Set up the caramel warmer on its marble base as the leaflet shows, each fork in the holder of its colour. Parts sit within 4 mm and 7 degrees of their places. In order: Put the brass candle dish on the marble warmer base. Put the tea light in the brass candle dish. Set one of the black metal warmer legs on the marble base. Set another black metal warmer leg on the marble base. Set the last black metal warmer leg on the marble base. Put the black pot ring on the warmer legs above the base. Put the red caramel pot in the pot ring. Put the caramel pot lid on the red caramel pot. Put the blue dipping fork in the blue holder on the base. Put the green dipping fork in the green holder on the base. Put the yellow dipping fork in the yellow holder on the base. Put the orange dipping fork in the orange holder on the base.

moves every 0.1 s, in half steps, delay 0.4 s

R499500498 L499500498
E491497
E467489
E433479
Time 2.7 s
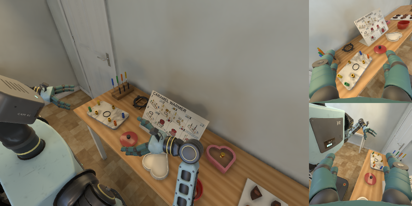C544 R483621327413527542537478590112t519434631i519566631m481566631r481434631e515661253 L379643406590538523513526404112t519566631i519434631m481434631r481566631e330677341

E399468
E376461
E367458
E374460
E396467
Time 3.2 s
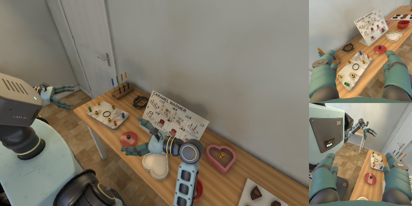C544 R483621327413527542537478590112t519434631i519566631m481566631r481434631e515661253 L379643406590538523513526404112t519566631i519434631m481434631r481566631e330677341

E431478
hold
hold
hold
hold
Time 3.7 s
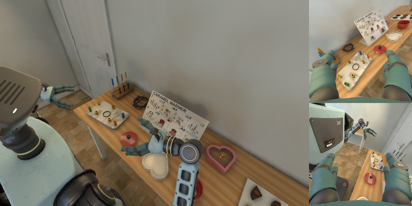C544 R483621327413527542537478590112t519434631i519566631m481566631r481434631e515661253 L380643406590538523513526404112t519566631i519434631m481434631r481566631e330677341

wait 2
L529498516498498504500
L562496534494496508500
L595494552491494512500
L615494563489492513500
L624494567487490513500
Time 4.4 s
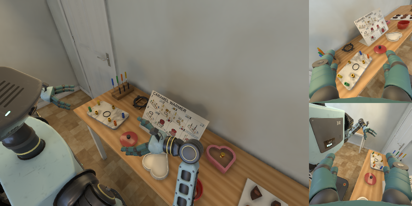C544 R483621327413527542537478590112t519434631i519566631m481566631r481434631e515661253 L379643406590538523513526404112t519566631i519434631m481434631r481566631e330677341

L628494569487490513500
L630492570487490515500
L630492568489490515500
L626492565489490515500
L621494565489490513500
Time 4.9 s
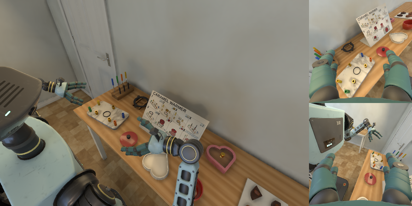C544 R483621327413527542537478590112t519434631i519566631m481566631r481434631e515661252 L397643416586546523514521403112t519566631i519434631m481434631r481566631e325671355

L607496564489490511500e542388611
L595498563491488512500e577448593
L593496563491490512500
L605494562491490512500
L620490565489492513500
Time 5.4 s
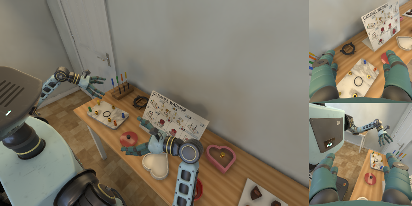C544 R483621327413527542537478590112t519434631i519566631m481566631r481434631e515661252 L425642431579558521517513402112t519566631i519434631m481434631r481566631e324644388

L630490566489492515500
L634490566489492515500
L634490566489492515500
L631490564489490515500
L617490557491492514500
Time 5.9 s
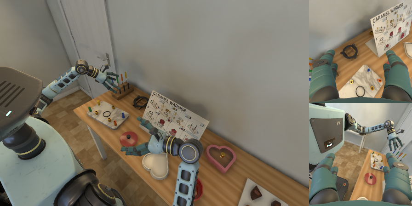C544 R483621327413527542537478590112t519434631i519566631m481566631r481434631e515661253 L442642443573565522523507403112t519566631i519434631m481434631r481566631e344645400

L596492545493492512500
L560494529
L531494514500496504500
L510496505
hold
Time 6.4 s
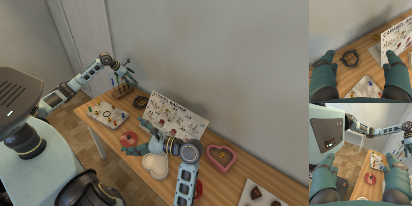C544 R483621327413527542537478590112t519434631i519566631m481566631r481434631e515661252 L468641457565574518527500404112t519566631i519434631m481434631r481566631e377636407

hold
hold
L475514477500512498500
L451528453500524496500
R496498498 L426544430500534494500e408578501
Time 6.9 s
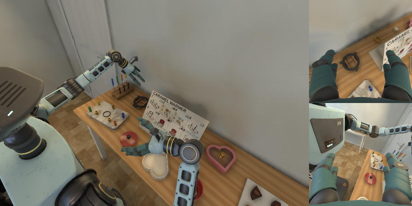C544 R483621327413527542537478590112t519434631i519566631m481566631r481434631e515661252 L476641461561577519529500404112t519566631i519434631m481434631r481566631e388629406

L411552415498542492500
L403558408499546490500
L401560404498548492500
L401562402498548492500
L403562402496550492500
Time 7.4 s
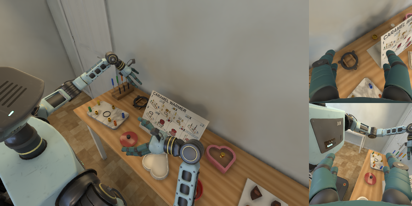C544 R484622327413527542537478590112t519434631i519566631m481566631r481434631e515661252 L471644456564576513521500402112t519566631i519434631m481434631r481566631e380636407

L403562402496550492500
L403560402496550492500e400528454
L403560402496550492500e405520451
L405560404496548492500e411512451
L415554413496544492500e422504456
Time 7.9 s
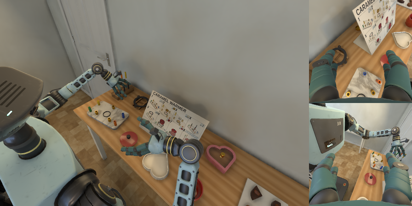C544 R483621327413527542537478590112t519434631i519566631m481566631r481434631e515661252 L451657435570571491487500401112t519566631i519434631m481434631r481566631e352650401

L428546426498538494500e438500462
L451530449498526496500
hold
hold
hold
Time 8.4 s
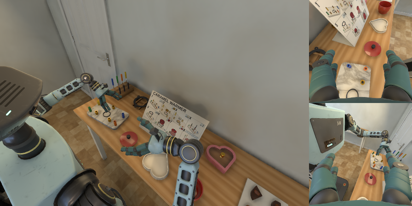C544 R483621327413527542537478590112t519434631i519566631m481566631r481434631e515661252 L433669417568567468457500410112t519566631i519434631m481434631r481566631e334652391

hold
hold
hold
hold
L498498498
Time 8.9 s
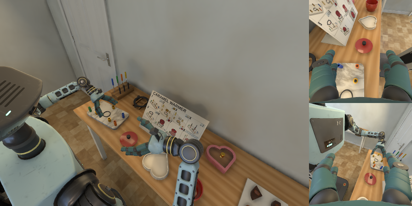C544 R483621327413527542537478590112t519434631i519566631m481566631r481434631e515661252 L429672412565566462450500414112t519566631i519434631m481434631r481566631e332652389

L496498496
hold
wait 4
B505499500
B515498500
B526496500
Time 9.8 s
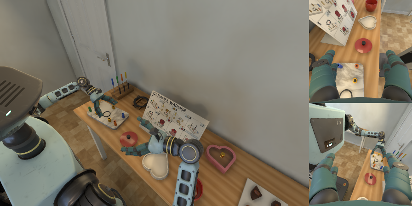C544 R483621327413527542537478590112t519434631i519566631m481566631r481434631e515661252 L428671412565566462450500414112t519566631i519434631m481434631r481566631e331652389

B535494500
B543492500
B550492500
B554491500
B556491500
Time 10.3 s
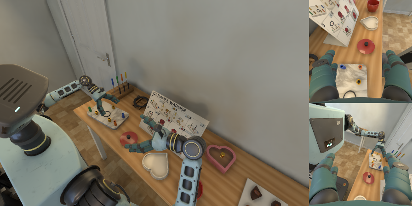C544 R488621331413527542537478590112t519434631i519566631m481566631r481434631e519661256 L433671416566565462450501414112t519566631i519434631m481434631r481566631e336652393

B556491501
B553491501
B549492500
B542493500
B534495500
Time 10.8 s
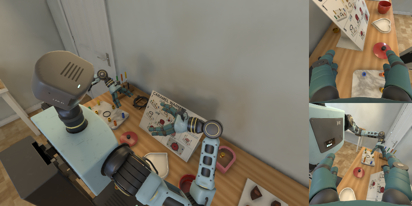C544 R512621353413527542537478590112t519434631i519566631m481566631r481434631e543661279 L457672438565566462450500414112t519566631i519434631m481434631r481566631e360652416

B525496500
B515498500
hold
hold
hold
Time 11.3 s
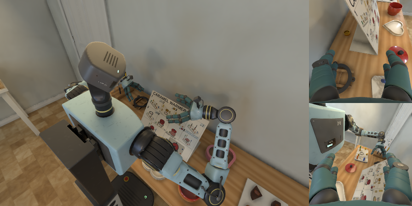C544 R527622367413527541536478591112t519434631i519566631m481566631r481434631e557661291 L472672452565566462450500414112t519566631i519434631m481434631r481566631e373652428

hold
hold
hold
R500506498e500508500 L500506498e500508500
R496520496e500522500 L496520496e500522500
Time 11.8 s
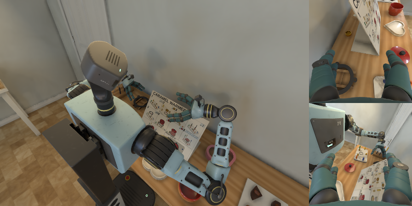C544 R527621368413527542536478590112t519434631i519566631m481566631r481434631e559661294 L472671453565566462450501414112t519566631i519434631m481434631r481566631e375652431

R496540496e498540500 L496540496e500540500
R498558498e496554498 L498558498e502552498
R500564498e494560498 L500564500e502558498
R500562498e496558498 L500562500e502558500
R498558498e500556500 L498556498e500556500
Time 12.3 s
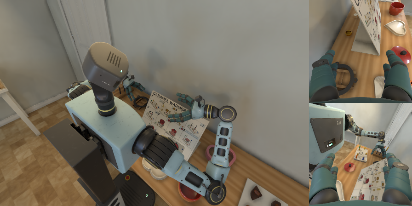C544 R528623369413527542536478590112t519434631i519566631m481566631r481434631e559662294 L473673453565566462450500414112t519566631i519434631m481434631r481566631e376653431

R496554498e502554500 L498552496e500556502
R498544498e508550504 L498544498e502554504
R498528498e508536504 Le502540504
hold
hold
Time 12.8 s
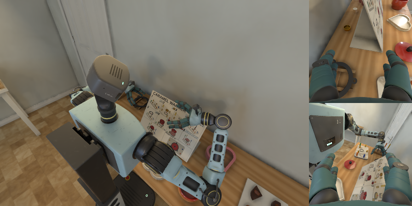C544 R528635369413527542536478590112t519434631i519566631m481566631r481434631e558673294 L473685454565566462450500414112t519566631i519434631m481434631r481566631e376664430

hold
hold
L498464498t500489500i500511500m500511500r500489500
L500426498t500488500i500512500m500512500r500488500
L500386498t500489500i500511500m500511500r500489500
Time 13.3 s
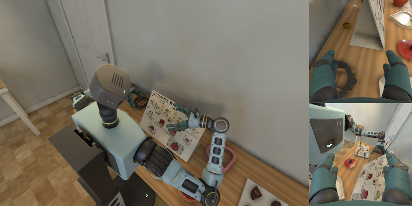C544 R528640369413527542536478590112t519434631i519566631m481566631r481434631e560679294 L473690454565566462450500414112t519566631i519434631m481434631r481566631e376670431

L500364498t500489499i500511499m500511499r500489499
L498350496t500489500i500511500m500511500r500489500
L498346496t500489500i500511500m500511500r500489500
L500344498t500497500i500504500m500504500r500496500
L506346498t500487499i500520499m500520499r500480499
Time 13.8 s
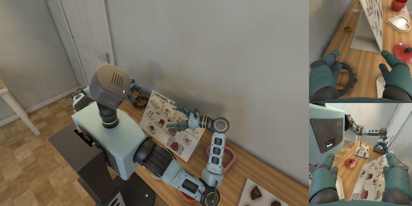C544 R528640369413527542536478590112t519434631i519566631m481566631r481434631e559679294 L473678454565566462450500413092t519554631i519445631m481445631r481555631e377668433

L526350500t500497500i500504500m500504500r500496500
L548360499500502500500t500488499i500517498m500517498r500483498
L580382501500504500500t500503500i500496500m500496500r500504500
L608408502500506498500
L632442504500508498500
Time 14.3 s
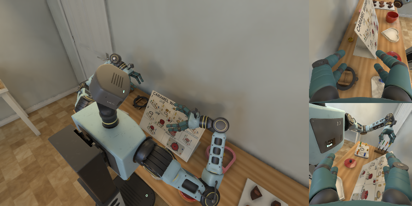C544 R528640369413527542536478590112t519434631i519566631m481566631r481434631e559679294 L474646454565566462450500414057t519537631i519464631m481464631r481536631e388658443

L644472502
L648504499502506498500
L646528497502506498500
L637558490502506498500
L623584483
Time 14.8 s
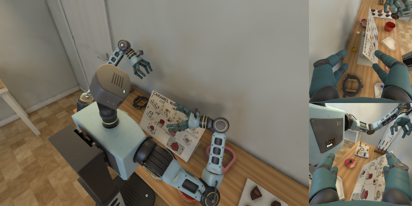C544 R528640369413527542536478590112t519434631i519566631m481566631r481434631e560679294 L494628455563566459446499416063t519540631i519461631m481461631r481539631e414647451

L601608478500504498500
L582624473
L566636470500502498500
L556642467
L550646465502502498500
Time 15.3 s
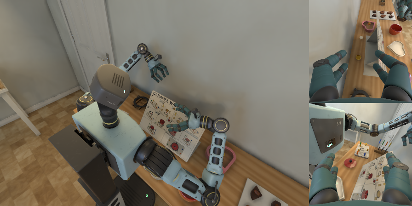C544 R528640369413527542536478590112t519434631i519566631m481566631r481434631e559679294 L521639453561566456442499418063t519540631i519460631m481460631r481540631e432647448

L548646463
L546644463500502500500
L546644463500502500500
L546642465500502500500
L544640465500504498500
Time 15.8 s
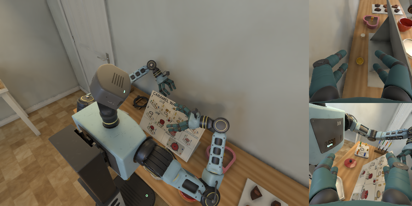C544 R528640369413527542536478590112t519434631i519566631m481566631r481434631e559679294 L532663448561566455441500419063t519540631i519460631m481460631r481540631e434657445

L540628468
L534608472
L521572481
hold
L502514496
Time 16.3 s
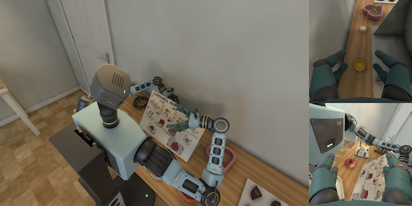C544 R528640369413527542536478590112t519434631i519566631m481566631r481434631e559679294 L543694440560565453439500421063t519540631i519460631m481460631r481540631e440670438

L498504498
hold
hold
hold
hold
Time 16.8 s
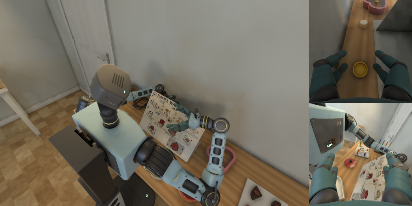C544 R528640369413527542536478590112t519434631i519566631m481566631r481434631e559679294 L546703438560565454439500421063t519540631i519460631m481460631r481540631e442672435

L496498500
L496498502
hold
hold
L496498500
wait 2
L496514500
L496530500
L498542500502500502500
L498546500
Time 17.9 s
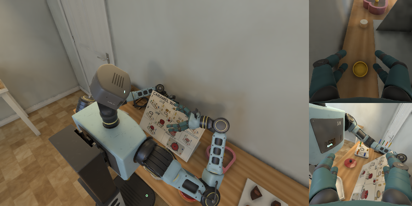C544 R528640369413527542536478590112t519434631i519566631m481566631r481434631e559679294 L546703438560565454439500421063t519540631i519460631m481460631r481540631e442672435

L498544500
L496538500500500500500
L496526498
hold
hold
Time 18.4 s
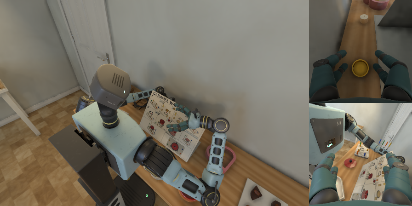C544 R528640369413527542536478590112t519434631i519566631m481566631r481434631e559679294 L546710438559566454439500421063t519540631i519460631m481460631r481540631e442673434

hold
hold
Lt500494500i500506500m500506500r500494500
L498500502500500498500t500498500i500502500m500502500r500498500
Lt500495500i500508499m500508499r500492499
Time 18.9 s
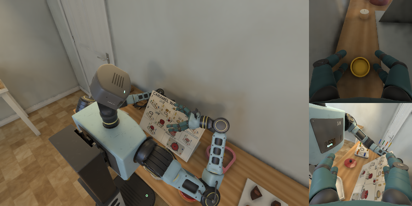C544 R528640369413527542536478590112t519434631i519566631m481566631r481434631e559679294 L546714438559566454439500421063t519540631i519460631m481460631r481540631e443675433

Lt500495500i500505500m500505500r500495500
Li500505500m500505500r500495500
Lt500495500i500505500m500505500r500495500
Lt500495500i500504500m500505500r500495500
Li500506499m500506499r500494499
Lt500494499i500510498m500511498r500489498
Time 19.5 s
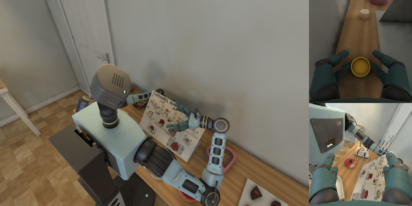C544 R528640369413527542536478590112t519434631i519566631m481566631r481434631e559679294 L546714438560566454439500421051t519534631i519467631m481467631r481533631e443675433

Lt500492498i500514497m500515497r500484497
R500494500t500506500i500494500m500494500r500506500 L496492500t500494499i500510498m500514497r500486497
R512468507496506498500t500512500i500488500m500488500r500512500 L492468502500498500500t500503501i500494501m500502500r500498500e496500504
R525438516490510493500t500512500 L486438505500496500500r500498500
R539406526484516491500t500511500i500489500m500489500r500511500 L461420518500490500500i500491502m500503500r500497500
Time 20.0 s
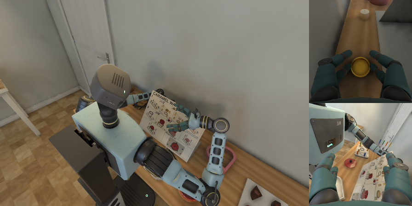C544 R528640369413527542536478590112t519434631i519566631m481566631r481434631e559679294 L546714438560566454439500421035t519527630i519475630m481470631r481530631e443675433

R548386531483520489500t500511500i500489500m500489500r500511500 L436418534500484500500m500504500
R552374535483522489500t500511500i500489500m500489500r500511500 L409426549500478500500r500495500
R554370535481524487500t500511500i500489500m500489500r500511500 L395436556498474500500m500505499
R558370537481526487500t500511500i500490500m500490500r500510500 L384440557498470500500m500506499
R562374540479526487500t500504500i500490500m500490500r500510500 L381444553498470500500r500494499
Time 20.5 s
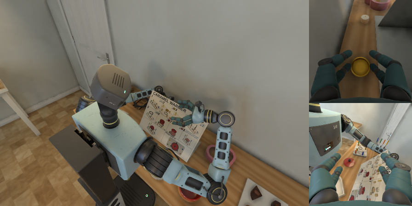C544 R533631371416532544540482590088t519449631i519553631m481553631r481447631e565672297 L543706440561566456441500419038t519528631i519473631m481469631r481531631e440675434

R570386544477530485500t500504500i500496500m500496500r500504500 L377444547500468500500m500506499
R575400550473532482500i500496500m500496500r500504500e497366580 L376442539500468500500m500507499r500493498
R583420555471536480500t500506499i500494499m500494499r500506499e487368557 L372442527500468500500e372478494
R585440557471536480500t500500499i500499499m500499499r500501499e477370543 L371442516500470500500r500493498
R589460557471538478500t500506499i500490499m500490499r500510499e470378532 L369444506500470500500m500508499r500492499
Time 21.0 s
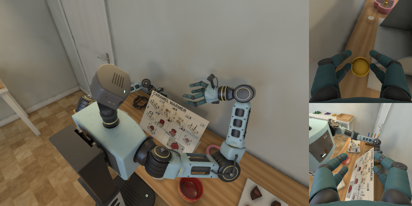C544 R545606379427546551552490585059t519463631i519538632m481538632r481462632e574648310 L523693451569566468458500409039t519528631i519473631m481470631r481531632e418675441

R589478555469538478500t500498500i500501500m500501500r500499500e462388534 L368444496498470500500r500492499
R591494555469538478500e456398539 L368444488498470500500m500509498
R591512555469536478500e449414551 L371446484498470500500r500491498
R583534551473534478500 L391452480500476500500
R576558545475532481500 L415462479500482502500m500509498r500490498e413244439
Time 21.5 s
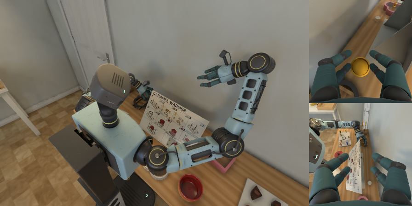C544 R565593392447566554571499571047t519468631i519531631m481531631r481469631e570618323 L495681456575565486481501402039t519528631i519473631m481470632r481530631e385667438

R562584536479526483500 L445472483500488502500m500510498e459292447
R550612527485518487500 L468482492r500490498
R533632518490510491500 L482490501500494500500m500511498
R516642509 Lr500489498
R502644500 L494498500
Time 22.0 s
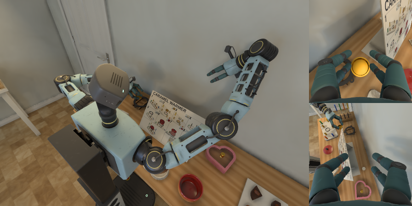C544 R581600402468581549584501554054t519465631i519535631m481535631r481465631e564608331 L475673453576565498497500400039t519528631i519473631m481470631r481530631e362629428

R496646496e534588436 Lm500512498
R496646494e524578435 Lr500488498
R498646496e517570447
R498646498500500502500e511570453 Lm500513497
R498646498 Lr500487497
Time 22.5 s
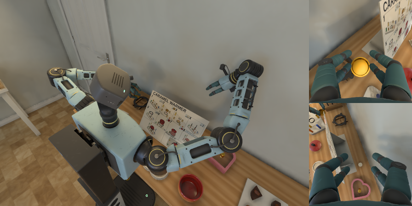C544 R585624404473584547587500550054t519465631i519535631m481535631r481465631e571622325 L473672454576565500500500400039t519528631i519473631m481470631r481530631e361623425

R498646498
R498646496
R498644496 Lm500514497r500486497
R498644496
R498644496
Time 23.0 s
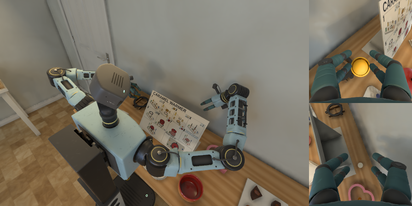C544 R585654404473584547587500550054t519465631i519535631m481535631r481465631e575637313 L473672453576565500500500400039t519528631i519473631m481470631r481530631e361623425

R498644496 Lr500485497
R498634498 Lm500515497
R498618498e494532498
R498586498e496520500
R498550498 Lr500484496
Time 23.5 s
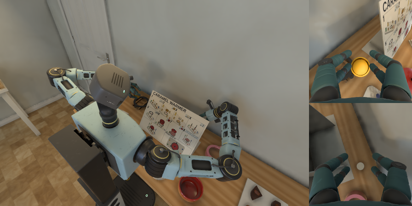C544 R585683404473584547587500550054t519465631i519535631m481535631r481465631e574647307 L473672453576565500500500400039t519528631i519473631m481470631r481530631e361623425

Lm500516496
hold
hold
Lm500517496r500483496
hold
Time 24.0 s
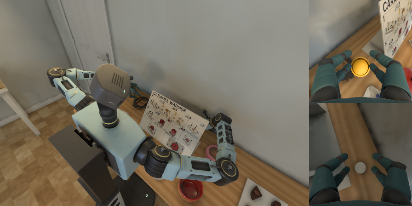C544 R585702404473584547587500550054t519465631i519535631m481535631r481465631e573653306 L473672453576565500500500400039t519528631i519473631m481470631r481530631e361623425

hold
hold
R498496496 L498498496m500518496r500482496
hold
Lr500482495
Lm500518495
L498500498m500519495r500481495
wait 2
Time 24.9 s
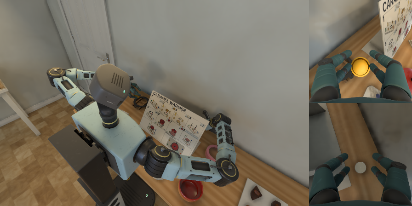C544 R585702404473584547587500550054t519465631i519535631m481535631r481465631e573653306 L473671453576565500500500400039t519528631i519473631m481471631r481529631e361623425

L498498498
R498502498 Lr500480495
R498518500 Lm500520495
R498534500
R498546500
R498548500
R498544498 Lm500521494r500479494
R498538498
R498526498
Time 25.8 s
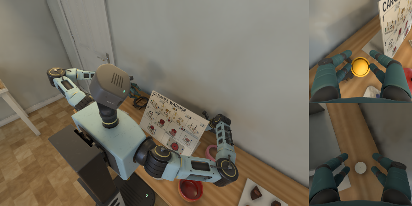C544 R585704404473584547587500550054t519465631i519535631m481535631r481465631e573654306 L473672453576565500500500400039t519528631i519473631m481471631r481529631e361623425

hold
Lm500522494r500478494
hold
hold
R500498498t500507500i500493500m500493500r500507500
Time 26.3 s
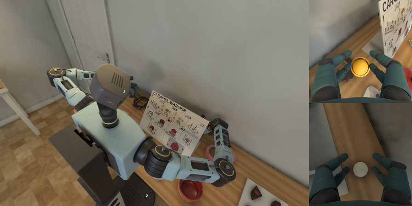C544 R585713404473584547587500550054t519465631i519535631m481535631r481465631e572657307 L473672453576565500500500400039t519528631i519473631m481471631r481529631e361623425

Rt500512500i500488500m500488500r500512500
Rt500506500i500495500m500495500r500505500 Lm500523493
Rt500504500i500493499m500493499r500507499 Lr500477493
Rt500504500i500496500m500496500r500504500
Rt500503499i500495499m500495499r500505499
Rt500505499i500492498m500491498r500509498
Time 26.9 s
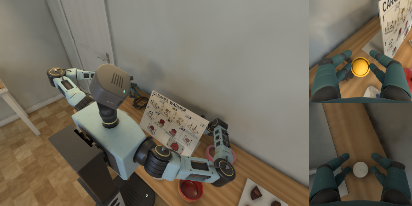C544 R585713404473584547587500550044t519470631i519530631m481530631r481470631e572657307 L473672453576565500500500400039t519528631i519473631m481471631r481529631e361623425

Rt500507498i500489497m500487496r500513496 Lm500524493r500476493
hold
Rt500504499
Rt500496502i500508503m500498501r500502501 E501500
Ri500509503 E514501
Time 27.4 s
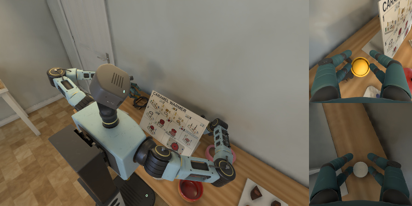C544 R585713404473584547587500550029t519477630i519522630m481525631r481475631e572657307 L473672453576565500500500400039t519528631i519473631m481471631r481529631e361623425

Lr500475493 E537504
Rm500496500 Lm500525492 E568508
Rt500499500r500504499 E599512
Rm500495499 Lr500475492 E627515
Rr500505499 E647517
